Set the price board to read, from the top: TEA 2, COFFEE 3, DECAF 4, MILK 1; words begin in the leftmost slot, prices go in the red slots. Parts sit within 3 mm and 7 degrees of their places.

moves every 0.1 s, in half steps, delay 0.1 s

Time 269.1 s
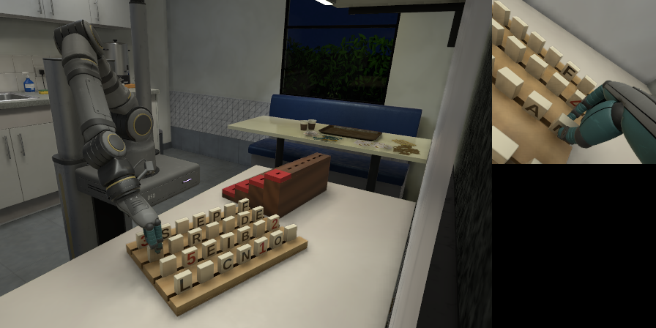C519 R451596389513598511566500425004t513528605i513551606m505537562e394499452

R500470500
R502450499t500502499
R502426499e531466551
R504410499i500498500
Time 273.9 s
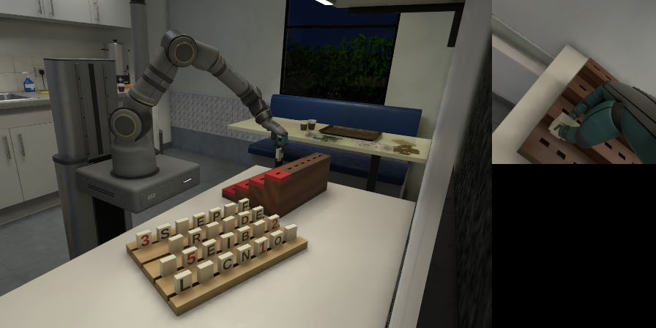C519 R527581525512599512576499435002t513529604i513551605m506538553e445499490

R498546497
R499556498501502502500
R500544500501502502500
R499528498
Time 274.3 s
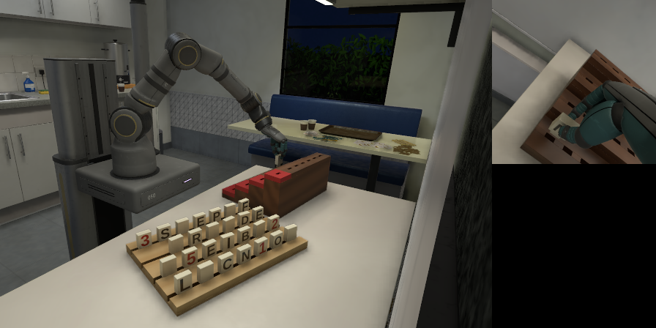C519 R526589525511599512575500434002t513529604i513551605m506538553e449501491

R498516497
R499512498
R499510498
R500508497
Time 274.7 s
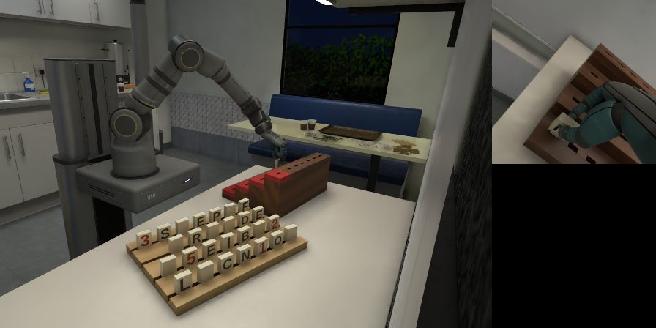C519 R526592525511599512575500434002t513529604i513551605m506538553e450502492

hold
hold
hold
R499504498
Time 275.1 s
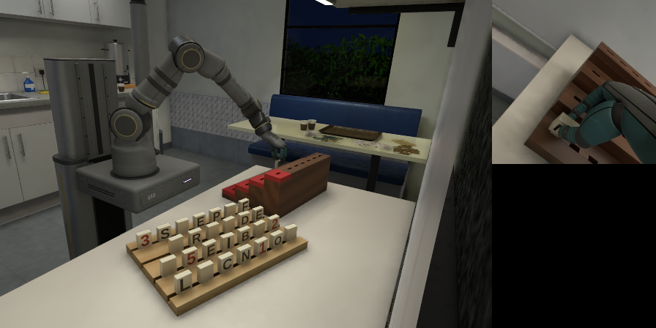C519 R526592525511599512575500434002t513529604i513551605m506538553e450503492

R499510498
R497510500
R497506500t500505498i501494498
Rt500502500i500498500
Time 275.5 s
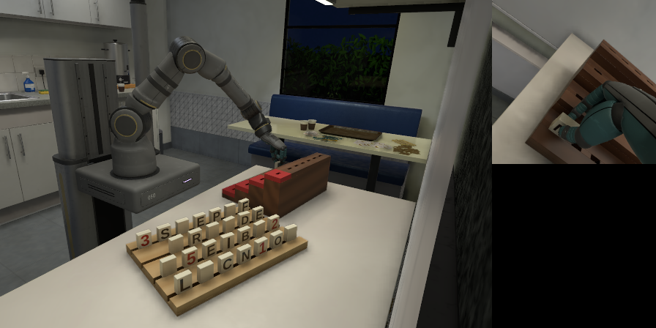C519 R526594525511599512575500434002t513529604i513551605m506538553e451503492

R499500498t500499500i500501500
Rt500499500
Rt500498500i500502500
Rt500498500i500503500
Rt500497500i500503500
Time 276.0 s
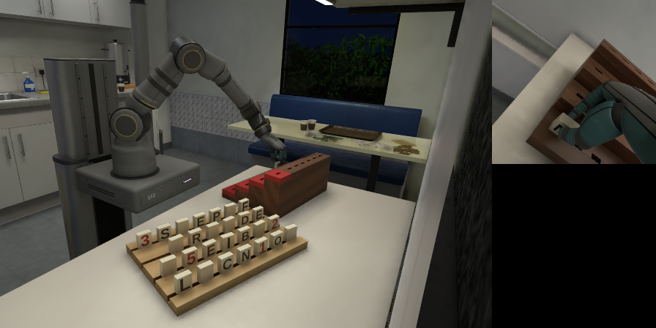C519 R526594525511599512575500434006t512527604i513553605m506538553e451503492

Rt500497500i500502500m500499502
Rm500499506
Rt500498500m500498506
R499494498m500500505
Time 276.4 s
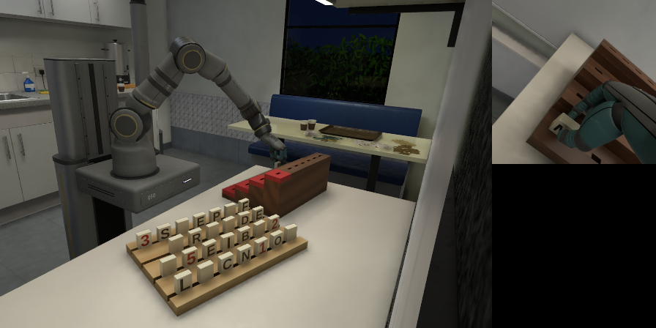C519 R526594525511599512575500434009t512524604i513555605m506536558e451503492

R499476498m500501503
R499454496m500501503
R501438480501500502500
R502432457503500505500e464472466
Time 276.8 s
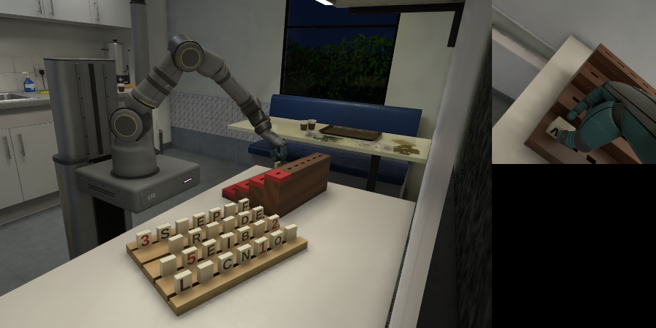C519 R526588524511599513575500434010t512524604i513555605m506537561e448501491

R501434424507500507500
R498436396510500510500
R494442370511500512500
R490446353512500514500
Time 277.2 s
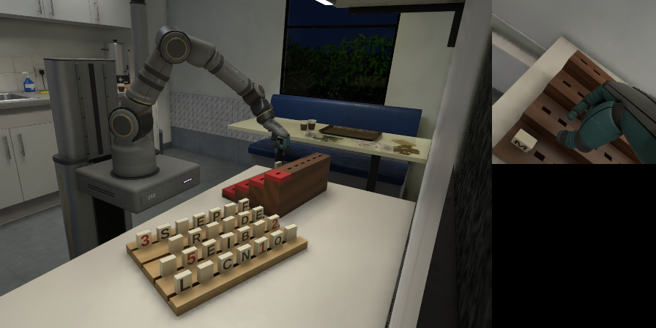C519 R526578510506598517575507434010t512524604i513555605m506537562e439495483

R486452344512502514500
R481458340512502514500
R475468342511502512500
R470476343510500510500
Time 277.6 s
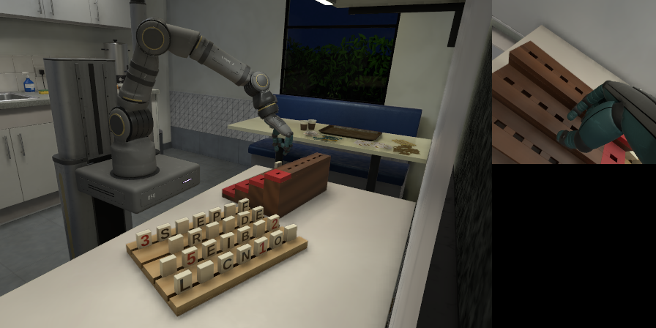C519 R523570484498597524573518434010t512524604i513555605m506537562e430492477

R466488343507502507500
R462494344506502505500
R458502346
R454508347502502503500e483504458
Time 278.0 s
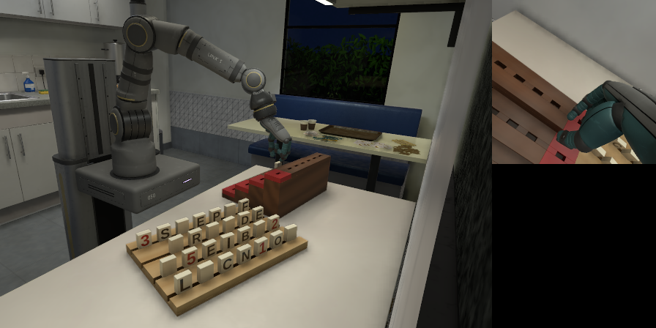C519 R517569458495596529571523434010t512524604i513555605m506537562e425491473

R451516349e484508453
R446522350500504500500e484510450
R443526352496504498500e483512451
R438530353495506496500
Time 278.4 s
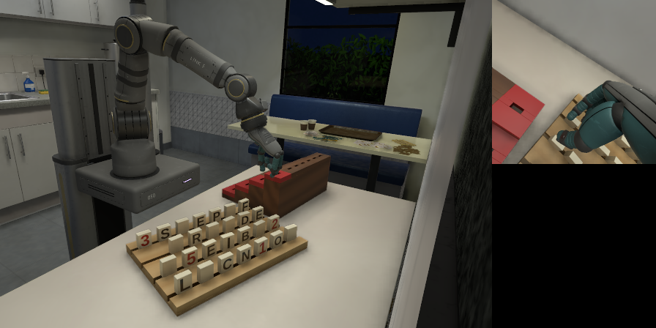C519 R508572432496596529570523433010t512524604i513555605m506537562e423493465

R435532355494506495500
R432534357493506493500
R429536360490506492500
R425536362490506492500
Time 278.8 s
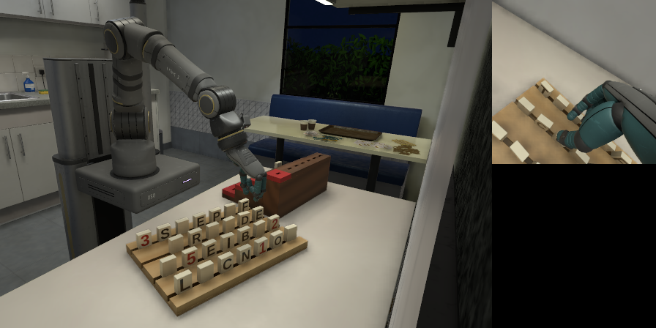C519 R497578408500597525569518430010t512524604i513555605m506537562e419496455

R419538364489506491500
R419536366488506489500
R415534372488506489500
R416532380488506489500
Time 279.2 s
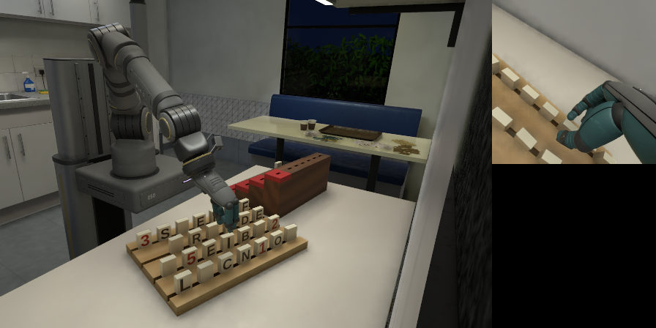C519 R483584385507598519567510426010t512524604i513555605m506537562e413502445

R423530397488506489500
R437526417489506491500
R454522442491504494500
R471516462
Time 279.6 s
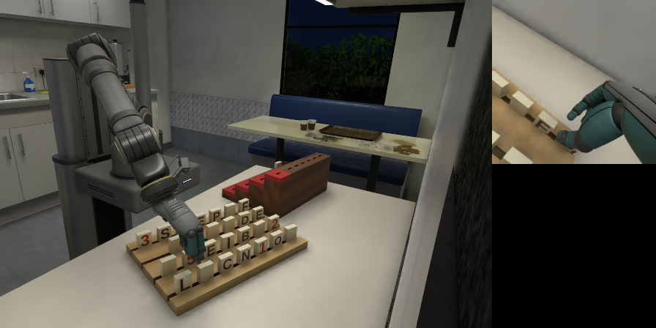C519 R472589369513598513565501424010t512524604i513555605m506537562e405508438

R483510480
hold
hold
hold
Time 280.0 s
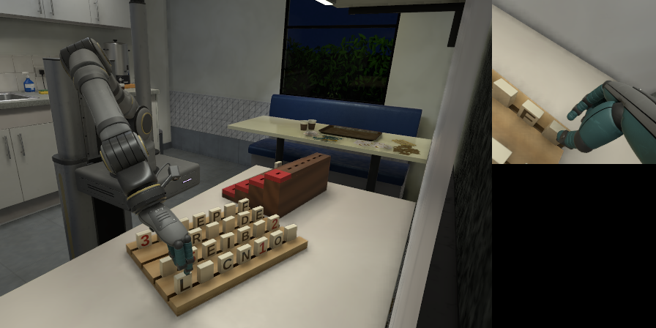C519 R470590367513599511565500424010t512524604i513555605m506537562e404510437

hold
hold
R501500502
R502502503
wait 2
R500498500499500498500
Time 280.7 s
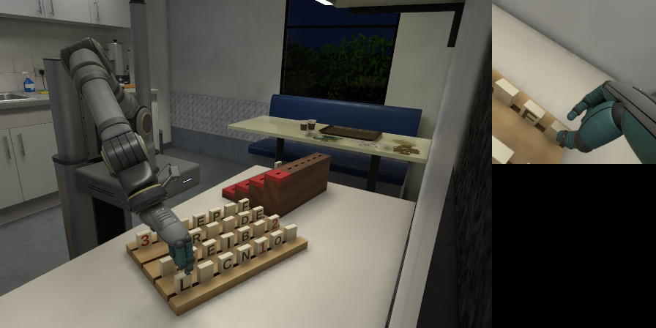C519 R470590367513599511565500424010t512524604i513555605m506537562e404509437

hold
hold
R500514500
R500530500500502500500
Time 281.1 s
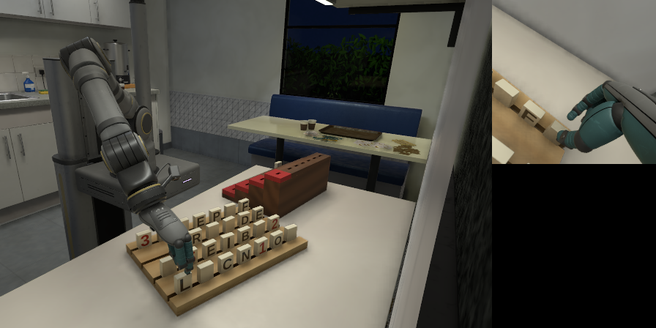C519 R470590367514598511565499424010t512524604i513555605m506537562e404509437

R500536500
R501530502t501503500i500498500
R503518500t501505500i500496500
Rt500505500i500496500
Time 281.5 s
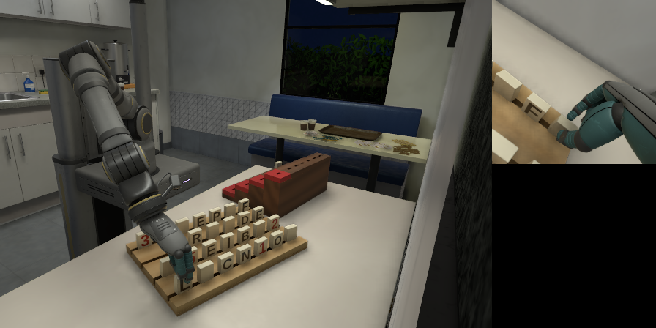C519 R470596367514598511564500423007t513526604i513554605m506537562e404511435

Rt500502499
Rt500506498i501493498m500500499
Rt501508498i501492498m500500497
hold
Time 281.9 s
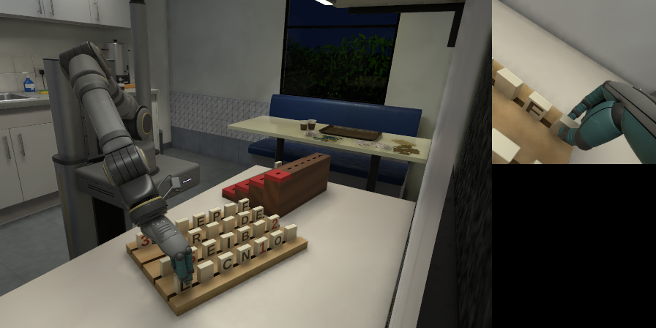C519 R470596367514598511564500423002t513529604i513550605m506537561e404512435

Ri501494498m500500497
R500498500i501493498m500500497
R500494500
R500488500m500500497
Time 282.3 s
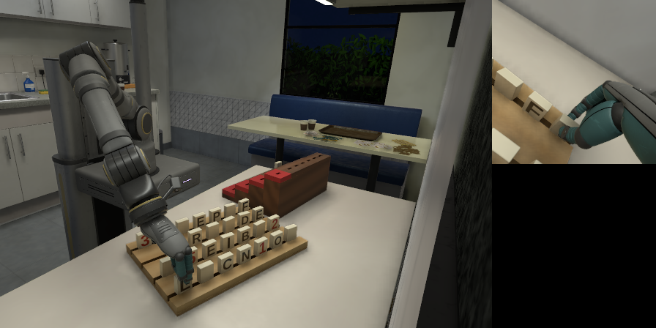C519 R470596367514598511564500423002t513529604i513550605m506537557e404512435

R500474500e493494507
R500460500
R500444500t500506498i501494498m500500498
R502432503500498500500t500505498i501495498
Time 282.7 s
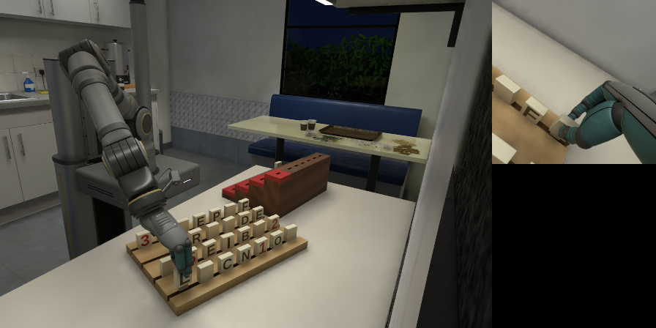C519 R470590367514598511564500423002t513529604i513550605m506537555e403510437

R507428517500488500500
R513430540500474500500
R522440570500452500500t501507498i501493498
R533448599501434502500
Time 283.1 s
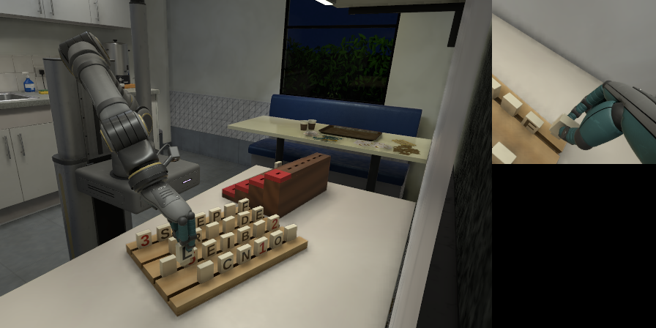C519 R472578373512599512573499432002t513529604i513550605m506537554e401506441

R543458624501416502500
R548466642503404500500m500501499
R552472654502398499500
R552476659502394499500
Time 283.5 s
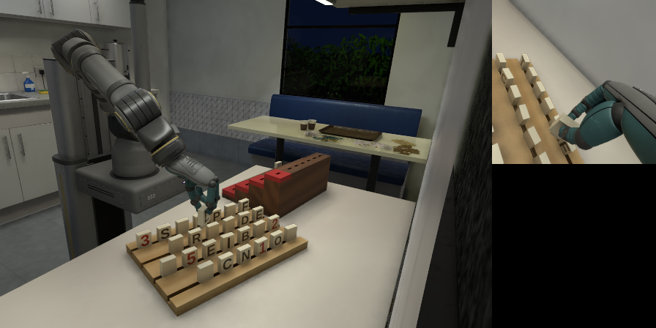C519 R479572395504599516597500477002t513529604i513550605m506538553e396506443

R554478660502394499500e509522474
R554484660502394499500
R552486659502394499500
R552490659502394499500
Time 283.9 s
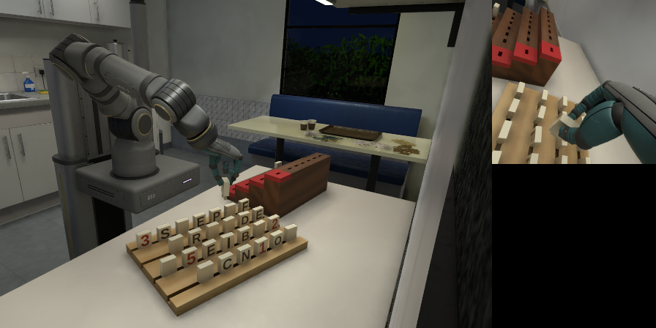C519 R487569422494599515593500537003t513529604i513550605m506538553e399509439

R554492660501394502500
R554494660501394502500
R552498661501396502500
R551500660502396499500
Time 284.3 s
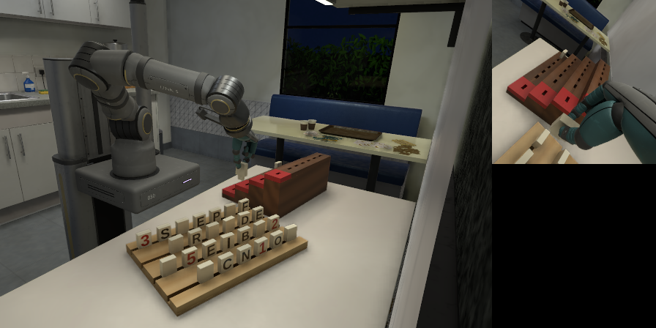C519 R496568449485599509554500584003t513529604i513550605m506538553e415513435

R551504660502396499500
R550506658502396499500
R549512661502396499500
R548518659500396500500
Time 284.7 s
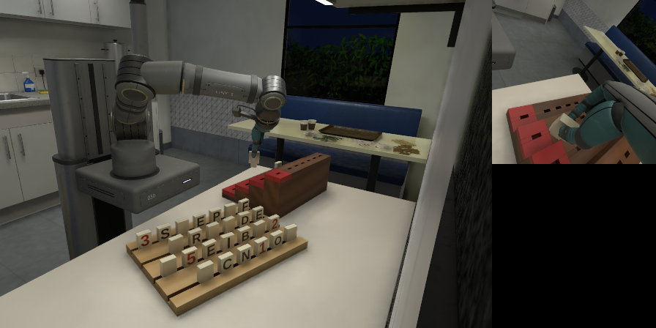C519 R504569475483599500495500600003t513529604i513550605m506538553e439519439

R547524658500398500500
R544530650500404500500
R537534633500416500500
R530538609500430500500
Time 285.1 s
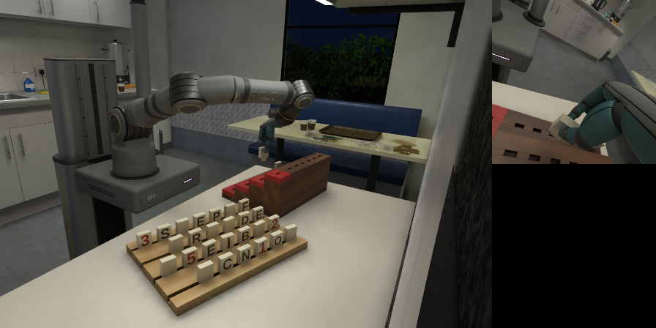C519 R512574500485599491442499581003t513529604i513550605m506538553e463528459

R521542578500450500500
R514544551502466499500
R507534527
hold
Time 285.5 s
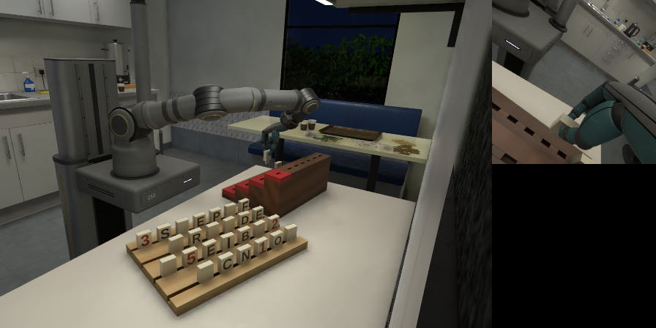C519 R515581511488599488424499565003t513529604i513550605m506538553e470535473

hold
R499498498499500498500
hold
R499502498
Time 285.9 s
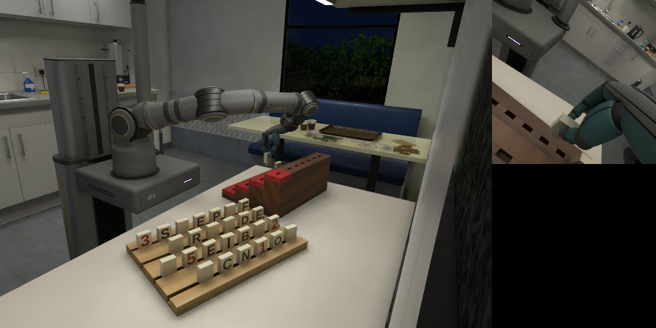C519 R515582511489599487423499564003t513529604i513550605m506538553e470535473

R498524497501504502500
R497546495503506505500e503530483
R498550494e501530484
R499540496504504502500
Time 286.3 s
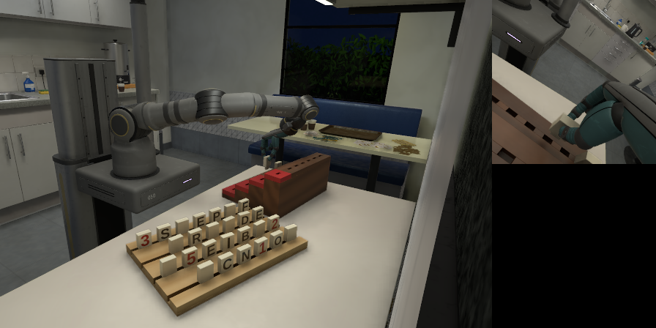C519 R515587511487598489425497566003t513529604i513550605m506538553e471539471

R499526498
R499516498
R499514498
R499512498
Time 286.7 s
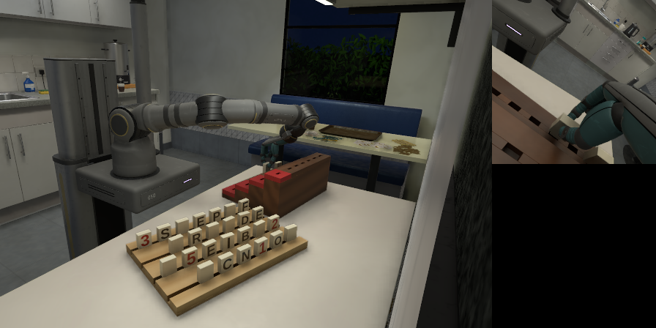C519 R515591511486599490426497567003t513529604i513550605m506538553e471540471

hold
hold
hold
hold
hold
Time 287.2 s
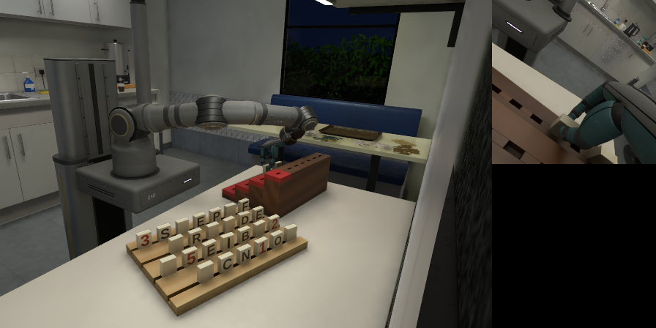C519 R515593511486599490426497567003t513529604i513550605m506538553e471541470

hold
R498498497
hold
hold
R498498497
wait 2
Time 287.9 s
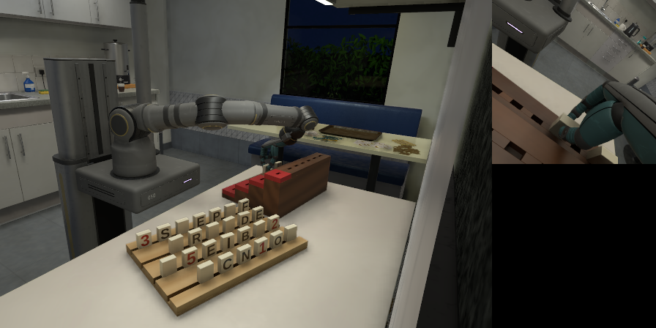C519 R515592511486599490426497567003t513529604i513550605m506538553e471541470

R499504498
R499510498
R497510500
R497506500t501505499i500495498
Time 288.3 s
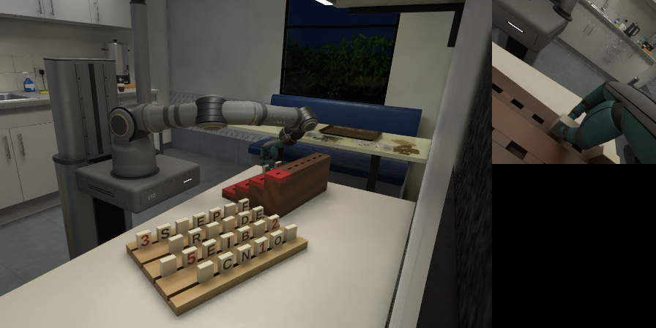C519 R515594511486599490426497567003t513529604i513550605m506538553e471541470

Rt500502500i500498500
Rt500499500i500501500
Rt500499500i500501500
Rt500498500i500502500
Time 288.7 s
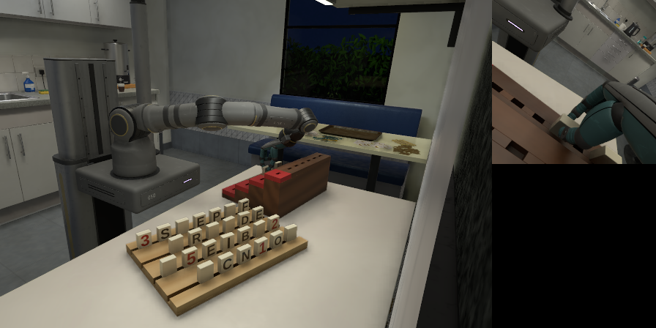C519 R515594511486599490426497567005t513528604i513551605m506538553e471541470

Rt500498500i500503500
Rt500498500
Rt500498500m500499502
Rt500498500i500501500m500499506
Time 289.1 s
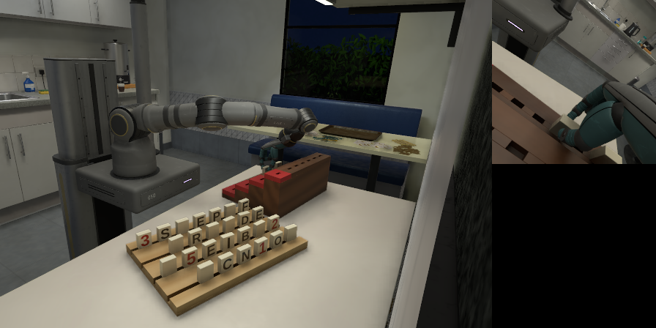C519 R514594511486599490426497567008t512525604i513554605m506538553e471541470

Rt500498500m500498506
R499496498i499501500m500498504
R499478498m499499503
R498458497i500501500
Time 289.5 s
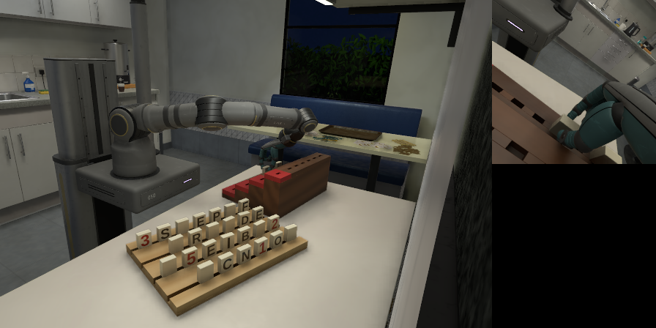C519 R514593511486599490426497567009t512524604i513555605m506536559e471541470

R500438483
R502430462m500500502
R503430432500502497500
R504436404502504496500m500501501
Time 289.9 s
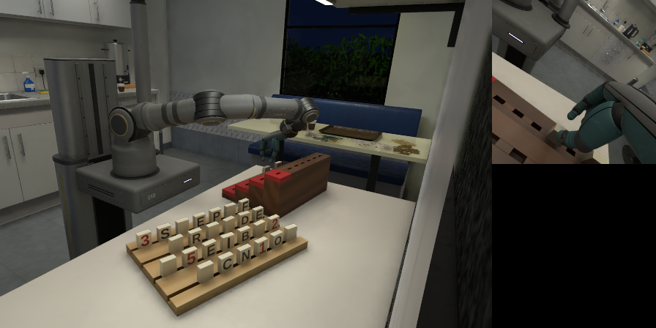C519 R515583506487599490426497567009t512524604i513556605m505535561e469536468

R500442381504504495500m500501501
R495448364504504495500
R488454354504504495500
R482462352502506496500e458468447
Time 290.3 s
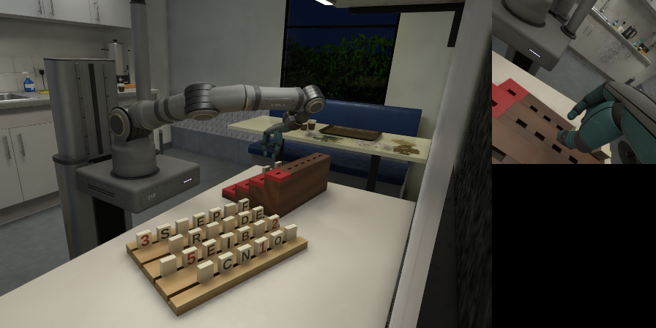C519 R515574485490599492427498569010t512524604i513556605m505536562e464531458

R473472353502506496500e455460453
R464482354502506496500e452454463
R456492357504504495500e450464460
R450504359504504495500
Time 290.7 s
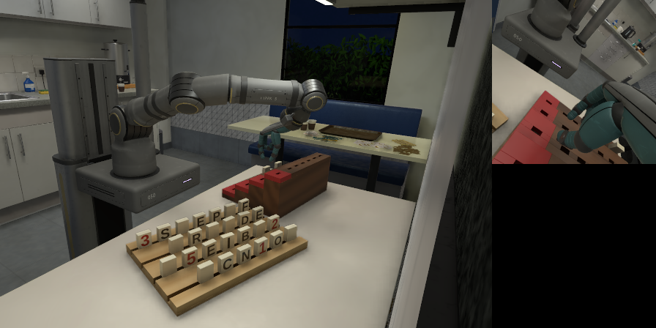C519 R510570460492600495430498571010t512524604i513556605m505536562e456524451

R441518363504504495500
R435532365504506495500
R427544371503506493500
R420554375503506493500
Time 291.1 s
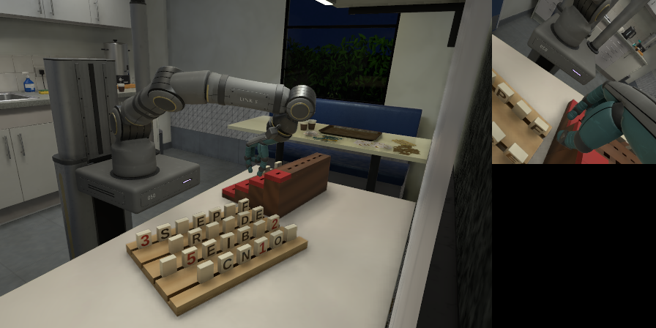C519 R499574437496600498432499573010t512524604i513556605m505536562e446523441

R416558383501506494500
R414558392502504496500
R421554409502504496500
R432548428
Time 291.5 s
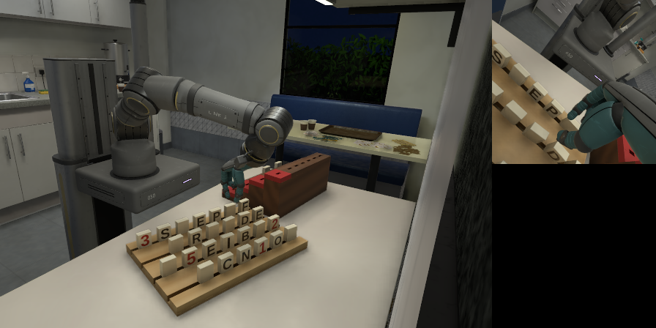C519 R485584419499600499434500575010t512524604i513556605m505536562e436524434

R450538450500502497500
R465526468
R481514484
hold
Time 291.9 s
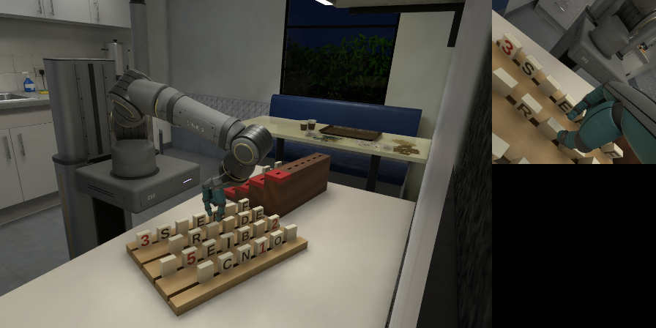C519 R478590412500600500435500576010t512524604i513556605m505536562e431525431

hold
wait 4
R501500502
hold
hold
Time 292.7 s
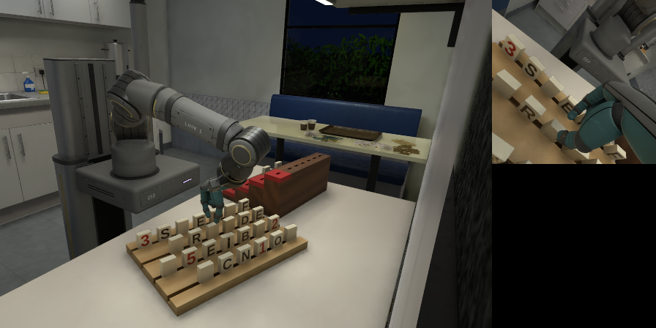C519 R478590412500600500435500576010t512524604i513556605m505536562e431525431

R502514499
R502526499
R502534499
R500528500t501502500i500497500
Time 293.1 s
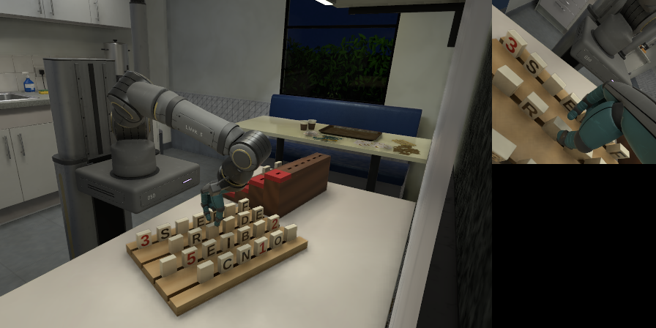C519 R478593412500600500435500576010t512524604i513556605m505536562e432527430

R500518500t500504500i500495500
hold
Rt500503500i500496500
Rt500503500i500496499
